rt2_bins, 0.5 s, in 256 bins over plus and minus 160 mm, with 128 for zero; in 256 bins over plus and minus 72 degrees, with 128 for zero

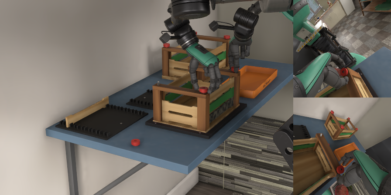R 354 -128 157, 0 -1 -100, 52 -86 0, 36, tips 15 22 124, 24 73 125, 7 73 125, -10 40 66, -21 39 60. L 353 123 158, 0 -1 -100, 100 -3 0, 35, tips 15 -22 124, 24 -72 126, 6 -72 125, -10 -40 66, -22 -39 59. Base. Camera -284 1435 667, 51 -79 -35, -84 -54 -3

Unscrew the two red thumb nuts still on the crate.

0 128 128 127 128 128 128 204 128 136 128 128 119 128 128 119 129 128 128 128 128 128 128 129 128 128 128 128 128 203 128 123 128 128 134 128 128 132 128 128 128 128 128 128 128 128 128 128
